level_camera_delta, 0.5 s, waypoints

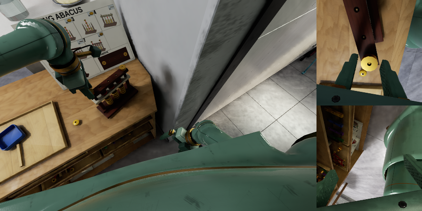R 64 646 119, -57 82 -6, 75 48 -46, 110. L -251 407 266, 0 100 0, 40 0 -92, 38. Camera 1323, 0 89 45, 100 0 0

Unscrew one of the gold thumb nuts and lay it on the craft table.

R500501500 L500500499500559500500
